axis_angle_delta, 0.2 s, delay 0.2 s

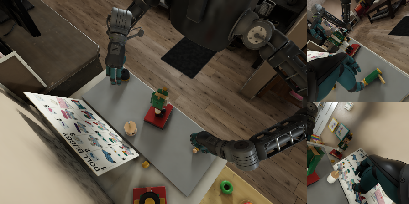R 492 -70 234, 32 13 -94, 76 56 33, 27, tips 15 26 124, 23 67 126, 6 68 125, -10 41 66. L 432 336 66, 15 -6 -99, 15 99 -4, 33, tips 15 -23 125, 24 -71 125, 6 -71 126, -10 -40 66. Base. Camera 716 308 817, -36 -31 -88, -67 74 2

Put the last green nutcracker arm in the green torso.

right position: 0.0 0.0 0.0; gripper: 2.6; thumb: 0.0 0.0 0.0; middle: 0.0 0.0 0.1; ring: 0.0 0.0 0.0
left position: 0.3 0.0 -3.4; rotation: 0.83 -0.56 0.02 0.7; gripper: 3.3; thumb: 0.0 0.0 0.0; index: 0.0 0.0 0.0; middle: 0.0 0.0 0.0; ring: 0.0 0.1 0.0
